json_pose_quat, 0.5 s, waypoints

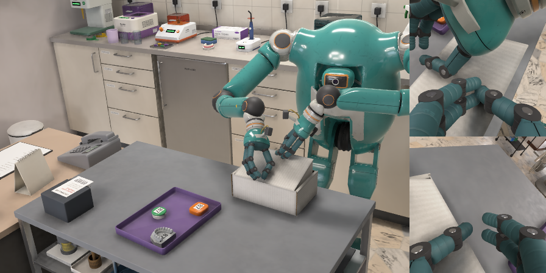R 606 -124 116, 68 34 -65, 69 -61 40, 11, tips 0 -15 144, 12 14 148, -12 12 147. L 493 -92 144, 19 -56 -80, -94 -35 2, 0, tips 0 5 144, 12 -4 146, -12 -3 146. Base. Camera 1835 359 853, -80 -43 -41, -45 89 -7
{"right": {"position": [0.606, -0.124, 0.116], "rotation": [0.019, 0.794, 0.444, 0.416], "gripper": 0.011, "thumb": [0.000, -0.015, 0.144], "index": [0.012, 0.014, 0.148], "middle": [-0.012, 0.012, 0.147]}, "left": {"position": [0.493, -0.092, 0.144], "rotation": [0.186, 0.782, -0.539, 0.252], "gripper": 0.000, "thumb": [0.000, 0.005, 0.144], "index": [0.012, -0.004, 0.146], "middle": [-0.012, -0.003, 0.146]}, "base": [0.000, 0.000, 0.000]}

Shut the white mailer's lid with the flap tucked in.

{"right": {"position": [0.594, -0.191, 0.148], "rotation": [0.020, 0.793, 0.444, 0.417], "gripper": 0.025, "thumb": [0.000, -0.022, 0.145], "index": [0.012, 0.020, 0.147], "middle": [-0.012, 0.020, 0.147]}, "left": {"position": [0.484, -0.091, 0.107], "rotation": [0.177, 0.775, -0.553, 0.250], "thumb": [0.000, 0.003, 0.144], "index": [0.012, -0.003, 0.146], "middle": [-0.012, -0.002, 0.145]}}
